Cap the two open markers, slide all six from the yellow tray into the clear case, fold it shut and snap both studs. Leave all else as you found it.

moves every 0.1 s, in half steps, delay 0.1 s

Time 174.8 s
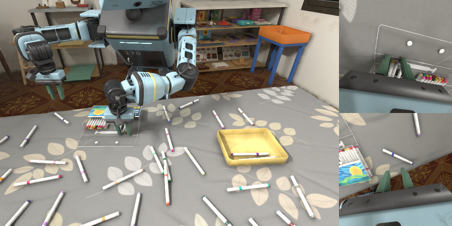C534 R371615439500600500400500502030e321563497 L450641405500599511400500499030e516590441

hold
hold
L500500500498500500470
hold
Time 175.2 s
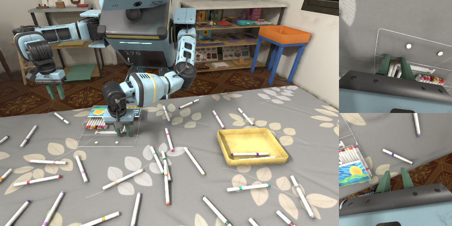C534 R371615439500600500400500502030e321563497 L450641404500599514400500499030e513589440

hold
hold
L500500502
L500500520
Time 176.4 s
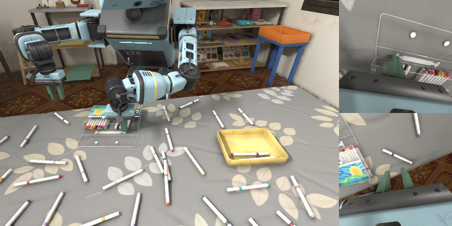C534 R371615439500600500400500502030e321562497 L451639409500599514400500499000e518590441

L537438473500504500540
L566448476498516500529
L590472475498528500500
L602488474498534502500e579486503
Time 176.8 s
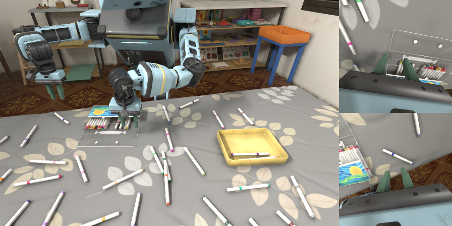C534 R371615439500600500400500502030e321562497 L461628403501599513400500508044e522584439

L606496473498536502500e582488508
L606500473498536502500e578490513
L606502473498538502500e572490515
L606500473496538502500
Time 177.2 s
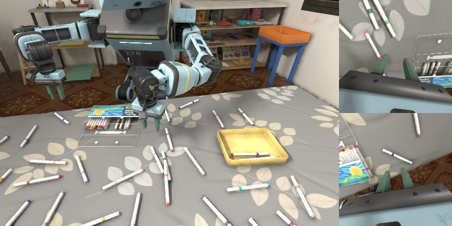C534 R371615439500600500400500502030e321563497 L484627397502599511406498534044e539582440

L608500473496538502500
L606500473498538502500
L606500473498538502500
L606500473498538502500
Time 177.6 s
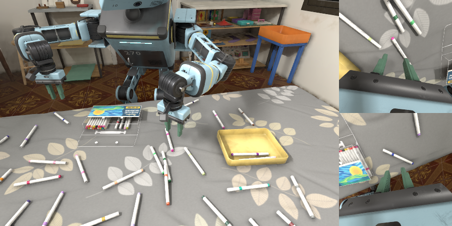C534 R371615439500600500400500502030e321563497 L507627391502600508420497559044e554580445

L604502473496538502500e547482521
L605500471496538502500
L608498473496538502500
L604500473498538502500
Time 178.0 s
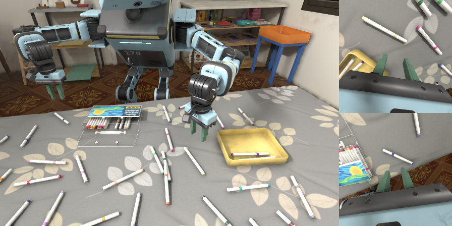C534 R371615439500600500400500502030e321563497 L530627385502600505439497579044e564577450

L606502473498538502500
L606500473496538502500
L598500476496536502500
L561500485498524500500
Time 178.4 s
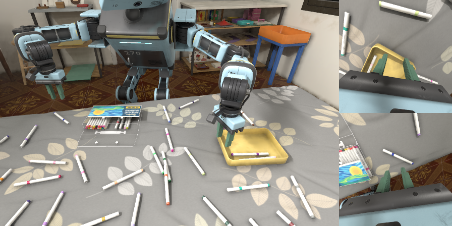C534 R371615439500600500400500502030e321563497 L553627380501600503464498593044e569575453

hold
hold
hold
L543500489498516502500
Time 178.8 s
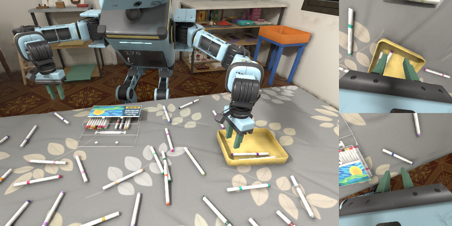C534 R371615439500600500400500502030e321563497 L558627378502600502471499596044e570574453

L582500478498530502500
L576500481498526502500
L545500487498516500500
L531500492498512500500
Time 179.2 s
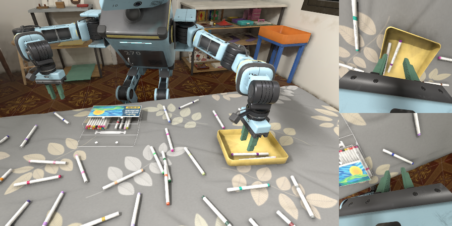C534 R371615439500600500400500502030e321563497 L571627375500600501487499599044e568573452

L523500493498510500500
L513500494
L504500498
hold
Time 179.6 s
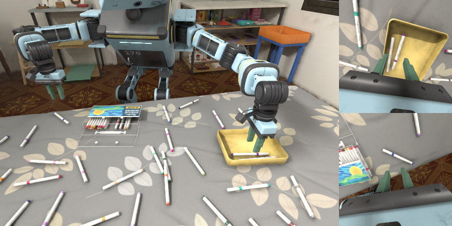C534 R371615439500600500400500502030e321563497 L575627374500600500492500600044e567572450

hold
hold
L504524500
L506548499
L506556499502502500500
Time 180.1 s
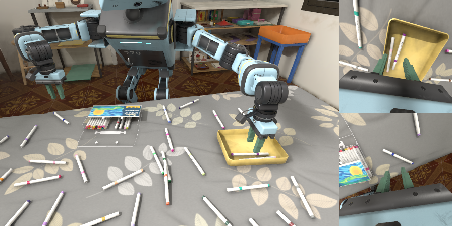C534 R371615439500600500400500502030e321563497 L576628374500600500492500600044e566573450

L504546500
L500538500
L500532500
L500520500
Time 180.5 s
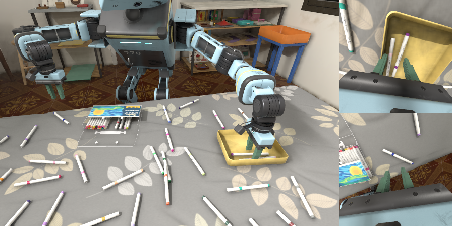C534 R371615439500600500400500502030e321563497 L576639374500600501493500600044e563577449

hold
hold
L500504500500500502460
L500504500500500502460
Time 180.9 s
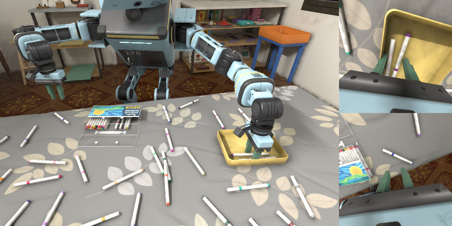C534 R371615439500600500400500502030e321563497 L576641373500600500493500600043e562578449

L500504502502500500460
hold
hold
hold
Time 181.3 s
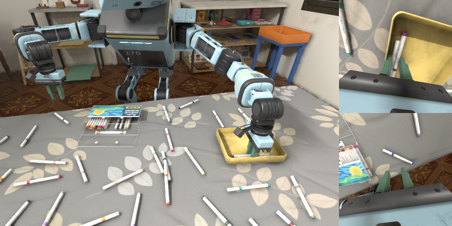C534 R371615439500600500400500502030e321563497 L576641373500600500493500600020e562578449

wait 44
L498498502
L486474504e517486508
L470448506500498500500e532478514
L448440506500490500500e530478516
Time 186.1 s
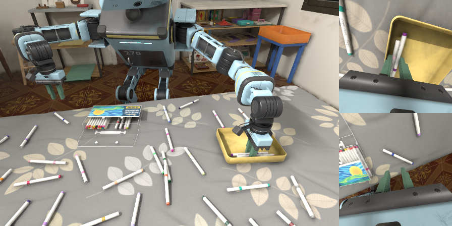C534 R371615439500600500400500502030e321563497 L574637374500600500493500600020e564577449

L431452508500480500500
L421472510500472500500
L415488510500466500500
L411498511502462500500
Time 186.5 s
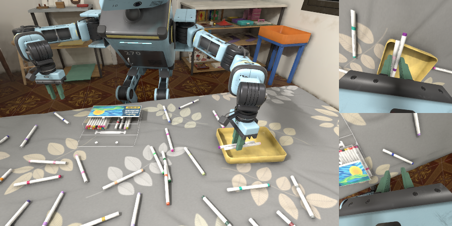C534 R371615439500600500400500502030e321563497 L559629376500600500477500597020e569574452

L411500511500462500500
L411500511500464502500
L411500511500464502500e478504487
L412500509500462500500
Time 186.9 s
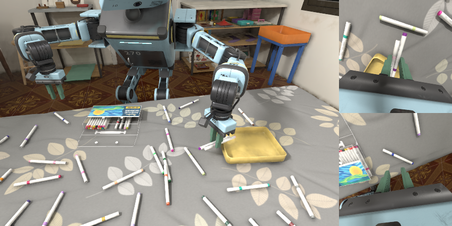C534 R371615439500600500400500502030e321563497 L540629378500600500451500587020e566576451

L413500511500462500500
L413502511500464500500
L413500511500464500500
L411498511500462500500
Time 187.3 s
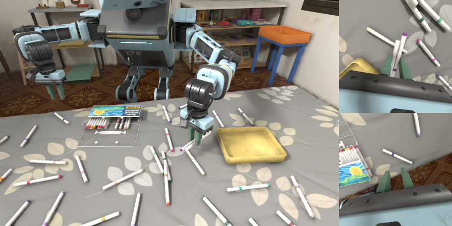C534 R371615439500600500400500502030e321562497 L521629380500600500429500570020e560578447

L413500511500462500500e457504481
L413500511500464500500e455502481
L413498511500464500500e451504482
L411498511500464500500
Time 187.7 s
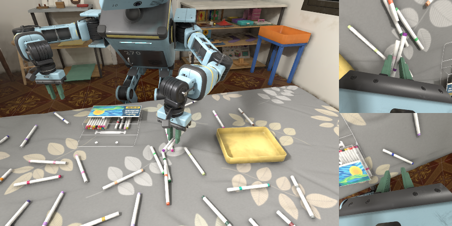C534 R371615439500600500400500502030e321562497 L502629383500600500412500548020e550579443

L413500511500462500500
L413500511500462500500
L413500511500464500500
L411504511500466500500
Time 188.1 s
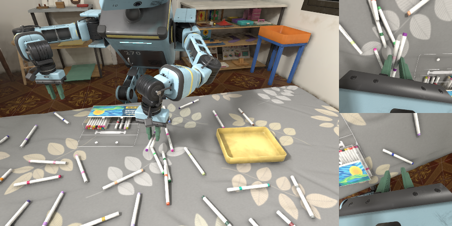C534 R371615439500600500400500502030e321563497 L482629385500600501402500522020e538581440

L415510510500468500500e435502492
L425518509498476500500e443502495
L440524507498486500500
L452532506
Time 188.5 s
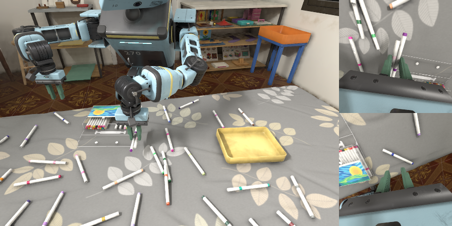C534 R371615439500600500400500502030e321563497 L465631387500600500400500501020e524582438

L462534505500498500500
L478522503
hold
hold
